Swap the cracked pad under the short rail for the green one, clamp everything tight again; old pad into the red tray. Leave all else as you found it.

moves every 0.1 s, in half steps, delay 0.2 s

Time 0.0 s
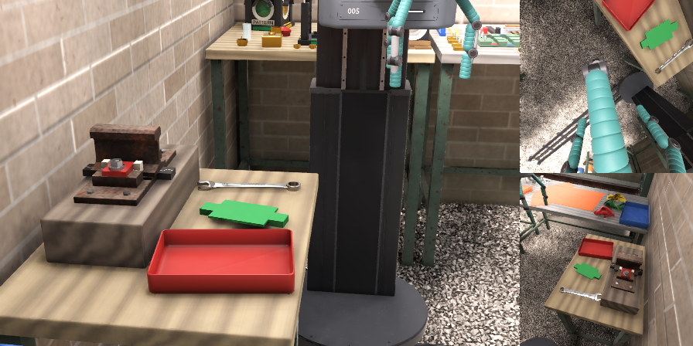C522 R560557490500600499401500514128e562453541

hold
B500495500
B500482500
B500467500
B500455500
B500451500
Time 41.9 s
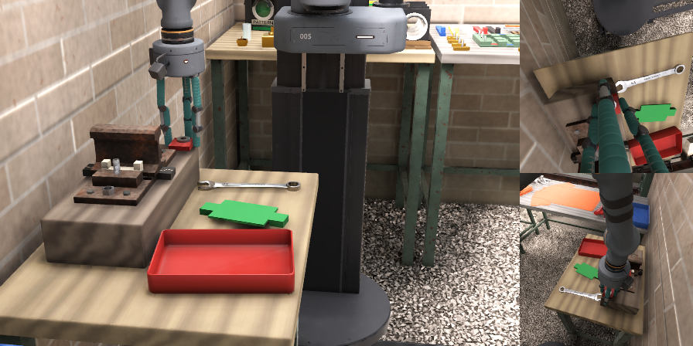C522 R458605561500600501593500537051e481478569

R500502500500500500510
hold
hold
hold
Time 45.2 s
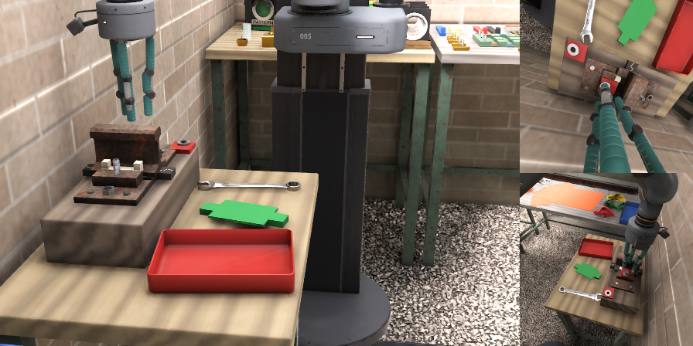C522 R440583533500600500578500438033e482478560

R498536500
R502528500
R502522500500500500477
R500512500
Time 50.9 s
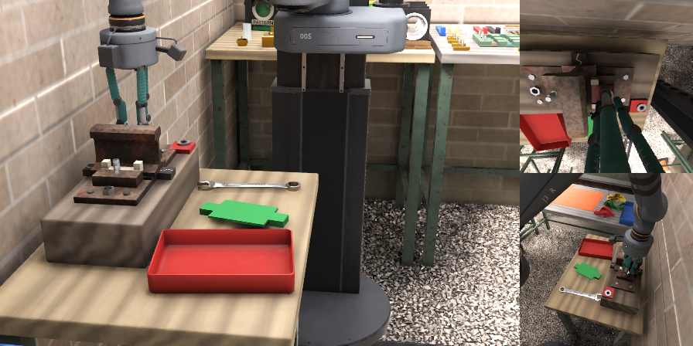C522 R440594533500600499451501587029e472478559

R500500500502614500500
R500500500500614500500
R500500500500616502500
R500500500500614502500
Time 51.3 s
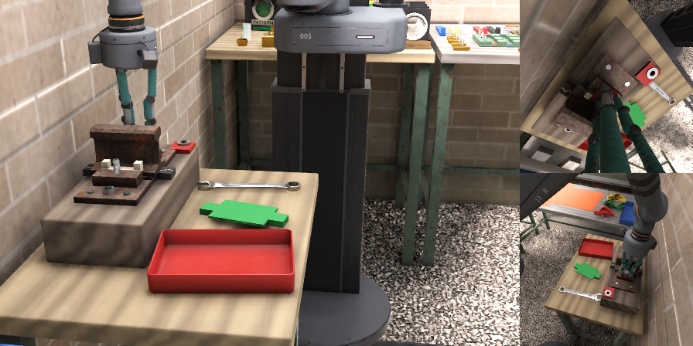C522 R440594533500600500545500589029e475480558

R500500500500614500500
R500500500500614500500
R500500500502614500500
R500500500502616500500
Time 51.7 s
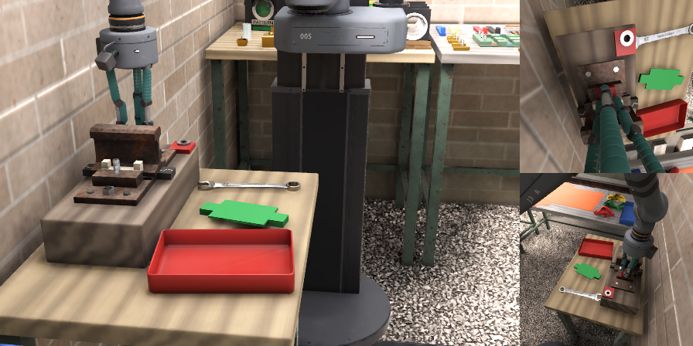C522 R440594534500600499594500534029e476481558

R500500500500614500500
R500500500500606500483
R500500500500566500500
R502500500502522502500
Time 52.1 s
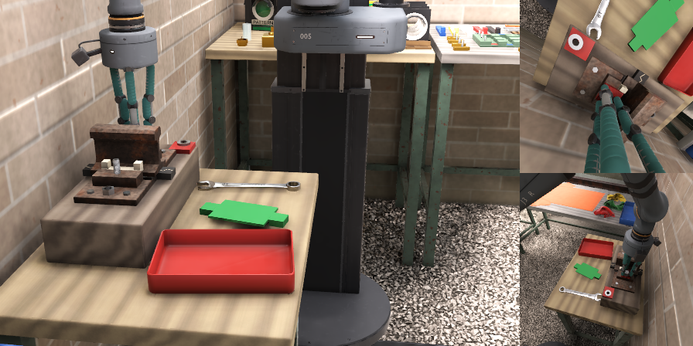C522 R440594533500600499586499450029e478483558

hold
R500500500500500500500
hold
R502500500500490500493
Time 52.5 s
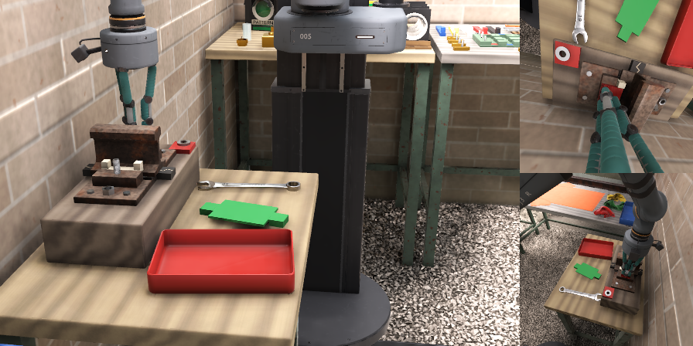C522 R440594533499600500575500434018e479483558

R502500500500450500500
R502500500500408498500
R502500500500390498500
R502500500500388500500
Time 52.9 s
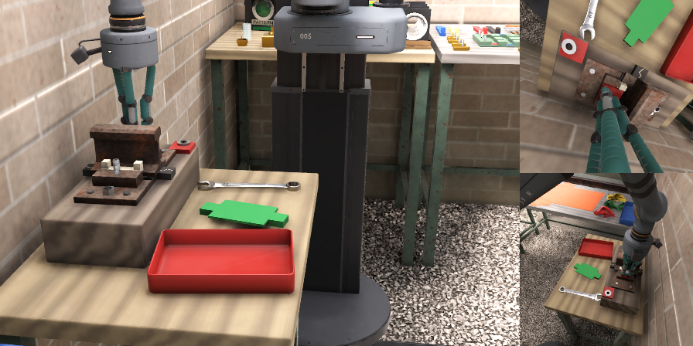C522 R440594533499600499590500456018e479483558

R502500500500386500500
R502500500500386500500
R502500500500384498500
R502500500500384498500
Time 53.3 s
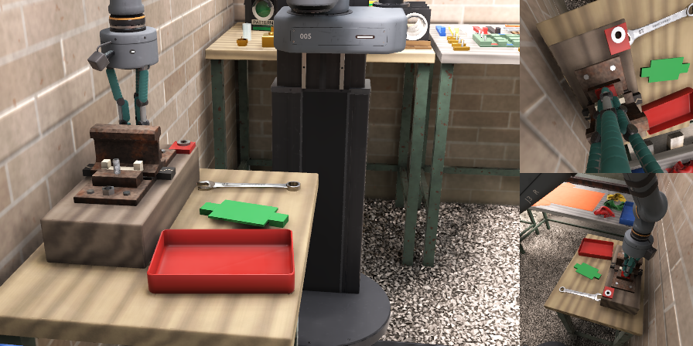C522 R440594533499600499588501548018e477481558

R502500500500384500500
R502500500500384500500
R502500500500386498500
R502500500500386498500
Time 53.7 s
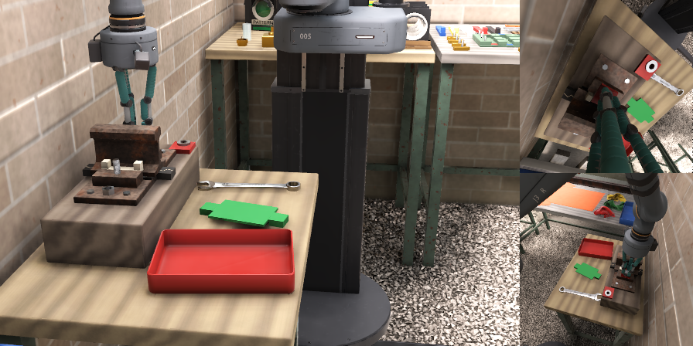C522 R440594533499600499529501596018e475479558

R502500500500386500500
R502500500500386500500
R502500500500384498500
R502500500502384498500
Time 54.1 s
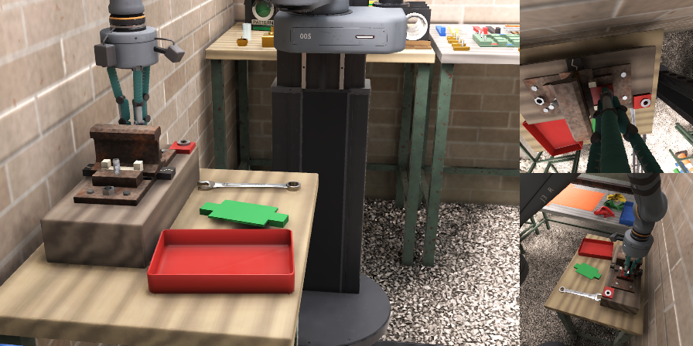C522 R440594534499600499437500578018e473478559

R502500500502386500500
R502500500500386500500
R500500500500386498500
R500500500500386498500
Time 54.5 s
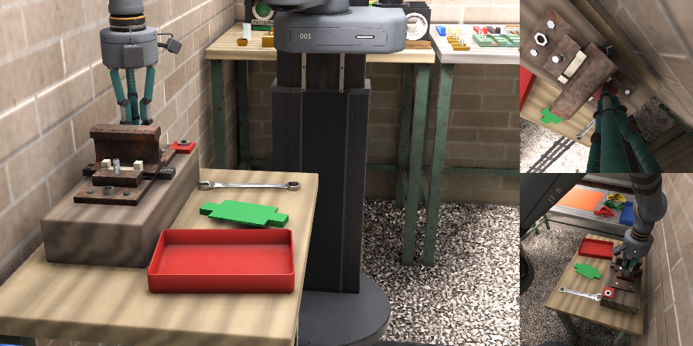C522 R440594533499600500401499512018e471477559

R500500500500386500500
R500500500500384500500
R500500500500386500500
R500500500500392500500
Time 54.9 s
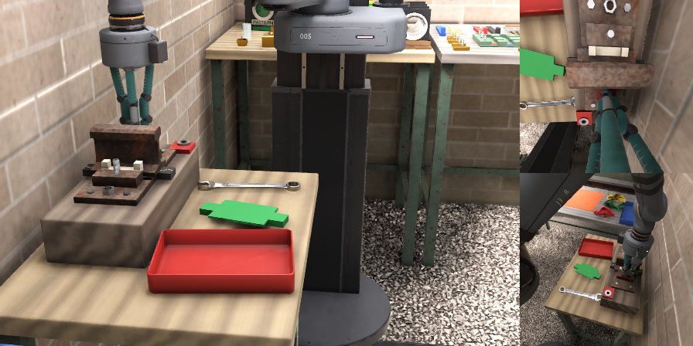C522 R440594534500600500435500424018e469476561

R500500500500434500500
R500500500500478500500
hold
hold
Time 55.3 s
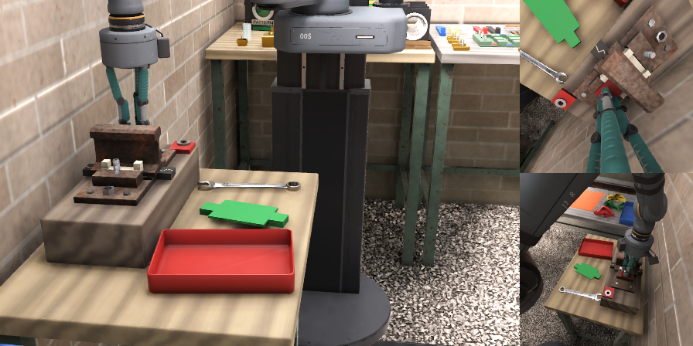C522 R440594534500600500480500402018e468476562

R500500500500548500511
R500500500500598500500
R500500500500614500500
R500500500500614500500
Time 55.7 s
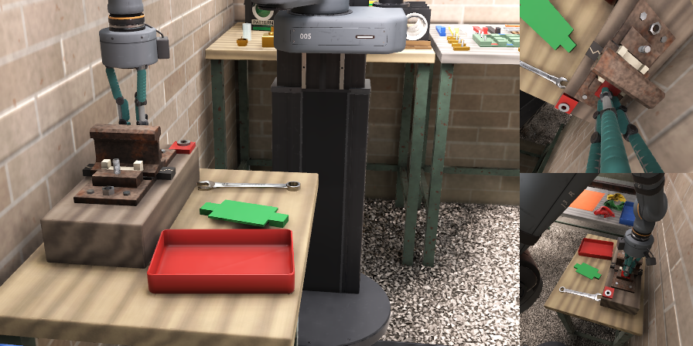C522 R440594534500600500447500415023e468476561

R500500500500614500500
R500500500500616500500
R500500500500616500500
R502500500502616500500
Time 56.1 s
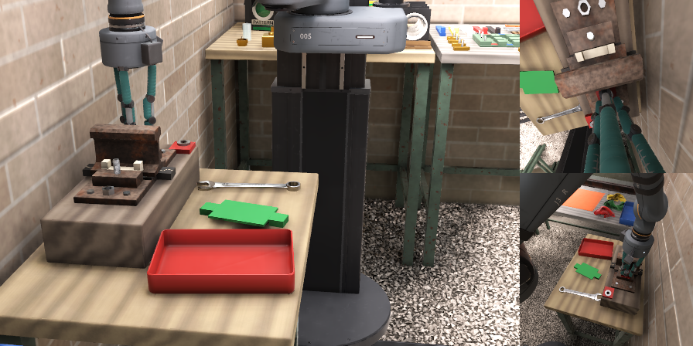C522 R440594534500600499403500474029e469476560

R502500500502616500500
R500500500500614502500
R500500500500614502500
R500500500500616500500
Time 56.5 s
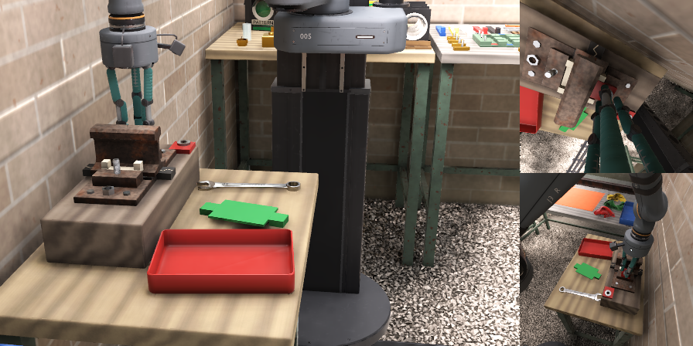C522 R440594534500600500418500558029e471477559

R500500500500616500500
R500500500500614500500
R500500500500614500500
R500500500500614500500
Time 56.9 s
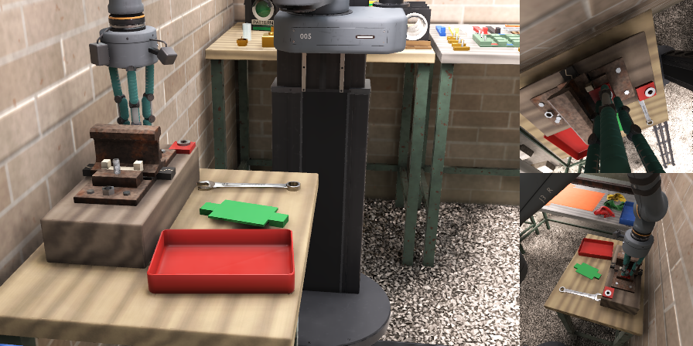C522 R440594534500600500492500600029e473478559

R500500500500616500500
R500500500502614502500
R500500500502614502500
R500500500500614500500
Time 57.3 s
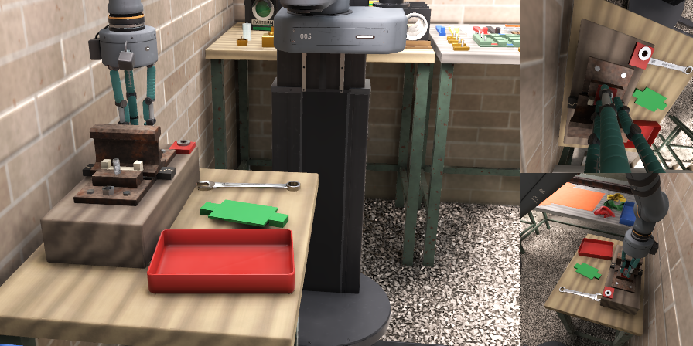C522 R440594534500600499572500570029e475480559

R500500500500614500500
R500500500500614500500
R500500500500612500500
R500500500502606500483
